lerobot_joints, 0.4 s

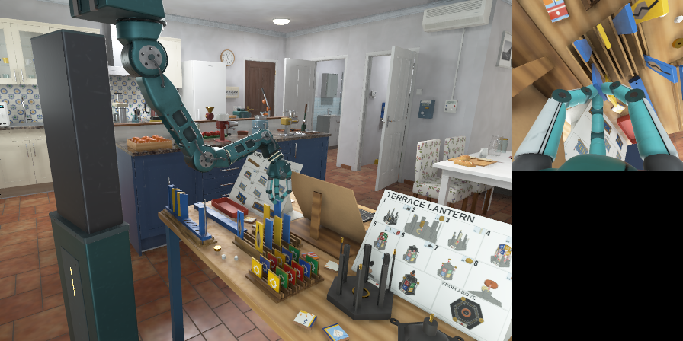R joints 14 23 84 -34 -85 -123, 512 -170 180, 0 0 -100, -27 96 0, 4, tips 0 -8 151, 13 7 154, -7 4 151. Torso joints 837. Base. Camera -419 -825 589, 75 62 -25, 64 -77 2
{"j1.pos": 13.8, "j2.pos": 22.8, "j3.pos": 83.6, "j4.pos": -34.2, "j5.pos": -85.0, "j6.pos": -122.9, "grip.pos": 3, "thumb_x.pos": 0.0, "thumb_y.pos": -8.3, "thumb_z.pos": 151.4, "index_x.pos": 12.6, "index_y.pos": 7.3, "index_z.pos": 153.8, "middle_x.pos": -6.9, "middle_y.pos": 4.0, "middle_z.pos": 151.1, "t1.pos": 836.7, "forward.pos": 0.0, "left.pos": 0.0, "turn_left.pos": 0.0}

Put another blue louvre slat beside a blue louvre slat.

{"j1.pos": 13.7, "j2.pos": 23.1, "j3.pos": 83.7, "j4.pos": -34.1, "j5.pos": -86.4, "j6.pos": -123.7, "grip.pos": 0, "thumb_x.pos": 0.0, "thumb_y.pos": -2.4, "thumb_z.pos": 147.5, "index_x.pos": -2.6, "index_y.pos": -0.9, "index_z.pos": 145.6, "middle_x.pos": 2.3, "middle_y.pos": -1.6, "middle_z.pos": 145.5, "t1.pos": 836.7, "forward.pos": 0.1, "left.pos": 0.0, "turn_left.pos": 0.0}
